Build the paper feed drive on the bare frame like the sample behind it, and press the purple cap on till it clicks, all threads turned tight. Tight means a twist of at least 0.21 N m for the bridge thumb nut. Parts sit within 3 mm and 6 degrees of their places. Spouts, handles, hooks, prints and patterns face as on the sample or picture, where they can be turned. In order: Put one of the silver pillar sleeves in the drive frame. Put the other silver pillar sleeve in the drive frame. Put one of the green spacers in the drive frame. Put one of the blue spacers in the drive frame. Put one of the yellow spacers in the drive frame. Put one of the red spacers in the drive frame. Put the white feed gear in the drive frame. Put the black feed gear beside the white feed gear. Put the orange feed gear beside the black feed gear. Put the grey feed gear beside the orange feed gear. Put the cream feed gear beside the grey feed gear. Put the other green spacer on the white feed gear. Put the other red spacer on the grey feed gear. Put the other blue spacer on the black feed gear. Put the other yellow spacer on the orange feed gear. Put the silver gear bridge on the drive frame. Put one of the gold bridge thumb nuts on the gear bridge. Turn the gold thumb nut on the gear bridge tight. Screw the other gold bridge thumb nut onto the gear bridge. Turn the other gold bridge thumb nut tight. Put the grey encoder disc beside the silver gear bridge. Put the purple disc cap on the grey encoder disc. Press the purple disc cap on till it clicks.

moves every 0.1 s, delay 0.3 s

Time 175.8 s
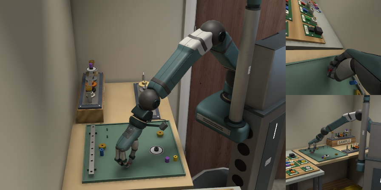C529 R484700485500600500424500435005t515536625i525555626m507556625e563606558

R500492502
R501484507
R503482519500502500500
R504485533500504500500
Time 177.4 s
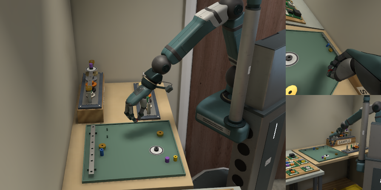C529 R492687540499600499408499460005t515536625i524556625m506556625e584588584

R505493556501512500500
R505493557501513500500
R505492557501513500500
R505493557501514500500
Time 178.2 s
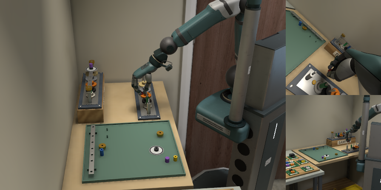C529 R497681585499600499400499496005t515536625i524556625m506556625e602585594

R505500548501512500500
R504507537501509500500
R502513523501505500500
R501515512
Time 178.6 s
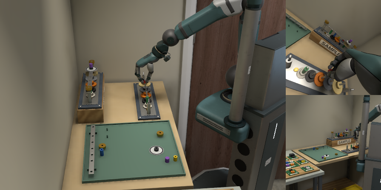C529 R500678606500600500401500516005t515536625i524556625m506556625e606585594

R500510505500501500500
R500503502
hold
hold
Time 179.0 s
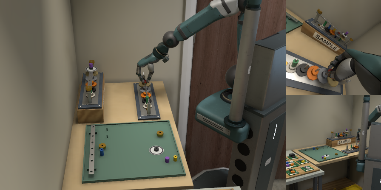C529 R501684614500600500402500522005t515536625i524556625m506556625e604585594

R500501501
R501502501t501506498i499495499
R501503501
R501504500
R500505500
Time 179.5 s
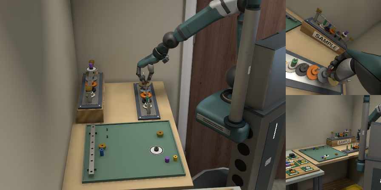C529 R501684614500600500403500522005t515536625i524556625m506556625e603585595

R500504500
hold
hold
Rt501506499m500498500
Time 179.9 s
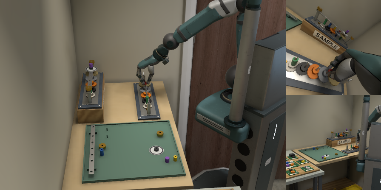C529 R501686614500600500403500522005t515535624i524555626m506556625e602585595

Rt501505499i499496499
R500501500
R500504500
R501507500
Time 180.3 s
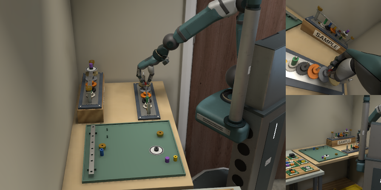C529 R501686614500600500403500522005t515535625i524555626m506556626e602585595

R501508500
R500508500t501504499i499497499m500498499
Rt500501500i500499500m500499500
Rt500499500i500501500m500501500
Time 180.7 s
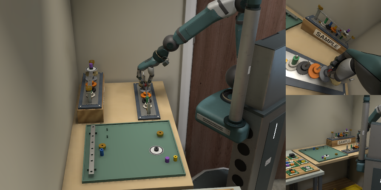C529 R501688614500600500403500522005t515535625i524556626m506556626e601585595

Rt500497500i500503500m500504500
Rt500495500i500505500m500506500
Rt500494499i500509499m500508499
Rt500497499i500506499m500505499
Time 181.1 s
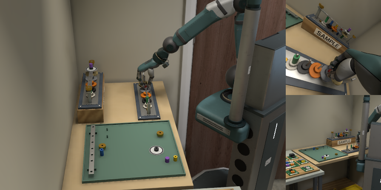C529 R501690614500600500403500522007t515534625i524556626m506557626e599585595

hold
Rt500501500i499500500
Ri500499500m500499500
hold
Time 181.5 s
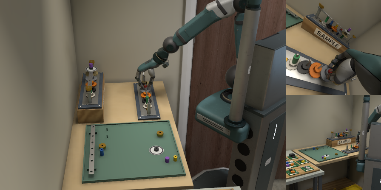C529 R501690614500600500403500522020t515529624i524564625m506564625e599585595

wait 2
R500492499
R499483496500499500500
R495480486500496500500
R490482474500493500500
R486491462500489500500
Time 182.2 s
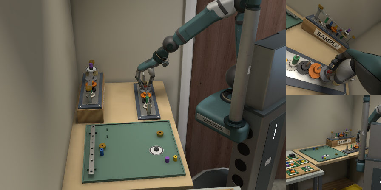C529 R501688614500600500403500522018t515530624i524563625m506563625e600585595

R483499453500487500500
R481504448500487500500
R481505447499487500500
R482505446499488500500
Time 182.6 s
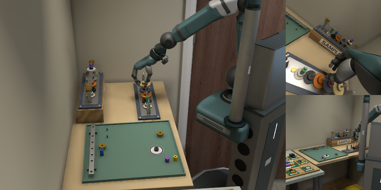C529 R497682602500600501400500510018t515530624i524563625m506563625e602585595

R482504446499488500500
R482504445499488500500
R482505445499489500500
R481505446499489501500
